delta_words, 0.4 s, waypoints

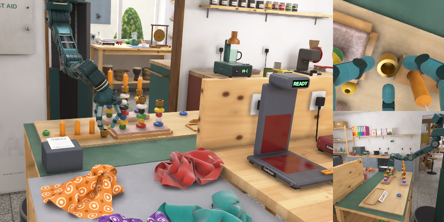R -229 456 1440, 0 100 0, -97 0 -26, 44, tips 0 -30 153, 26 15 152, -26 15 152. Base. Camera 525, 2 26 97, 100 -6 0

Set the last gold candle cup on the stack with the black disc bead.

R left 1 down 23 tipaway 0 close 1t500501500i499499500m500500500 B500500500
